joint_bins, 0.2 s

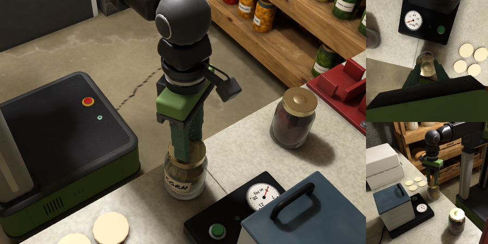R joints 87 201 0 -84 -24, 94 -746 138, 1 -10 -99, -89 -46 4, 40. Torso joints 742. Camera -189 -1098 759, 38 50 -78, 82 -57 3

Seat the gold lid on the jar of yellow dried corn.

128 138 129 117 109 93 128
